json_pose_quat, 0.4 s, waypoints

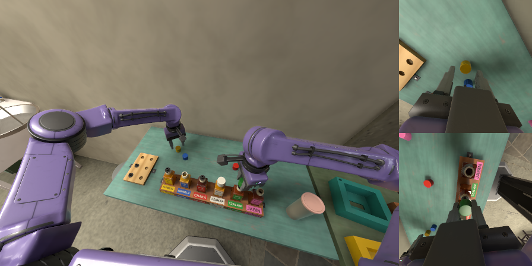R 339 -126 912, 0 0 -100, -98 -19 0, 28. L 572 167 802, 0 0 -100, 46 -89 0, 50. Base. Head 5 46. Camera 130 7 1362, 69 6 -72, 9 -100 0
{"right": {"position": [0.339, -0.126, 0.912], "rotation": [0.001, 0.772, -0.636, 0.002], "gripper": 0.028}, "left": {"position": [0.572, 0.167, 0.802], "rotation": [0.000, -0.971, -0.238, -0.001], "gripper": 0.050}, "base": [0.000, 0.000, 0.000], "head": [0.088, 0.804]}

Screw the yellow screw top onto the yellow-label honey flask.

{"right": {"position": [0.340, -0.126, 0.910], "rotation": [0.000, 0.770, -0.638, 0.002], "gripper": 0.019}, "left": {"position": [0.572, 0.166, 0.763]}, "head": [0.090, 0.804]}
